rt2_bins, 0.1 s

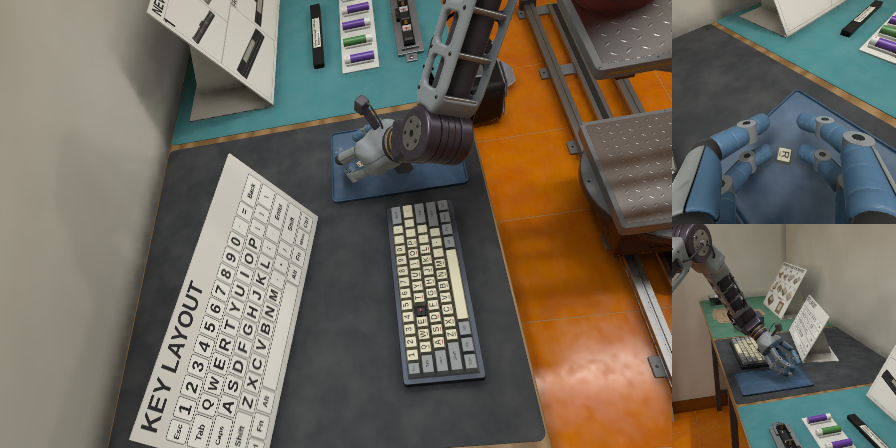R 829 324 39, 53 -57 -63, -74 -68 -1, 26, tips 18 -21 146, 18 21 147, -18 22 146, -18 -21 147. Base. Camera 737 960 731, 16 -57 -81, -98 3 -21

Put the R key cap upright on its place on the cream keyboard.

0 128 127 126 128 128 128 220 128 129 128 128 127 128 128 127 128 128 129 128 128 128 128
